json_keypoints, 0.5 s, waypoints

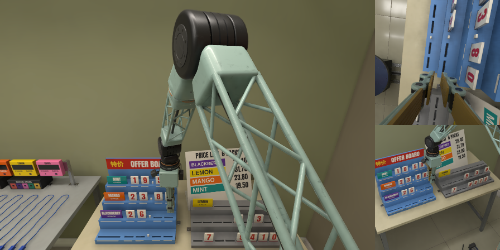R 732 293 188, 1 1 -100, 100 0 1, 18. Base. Camera 73 210 857, 94 0 -34, 0 -100 0
{"arm": {"points": [731.2, 290.8, 307.5, 713.0, 292.5, 187.4, 751.0, 292.5, 187.6]}, "base": [0.0, 0.0, 0.000]}

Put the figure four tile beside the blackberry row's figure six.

{"arm": {"points": [716.5, 170.9, 294.3, 697.4, 170.8, 174.4, 735.4, 170.7, 174.3]}}
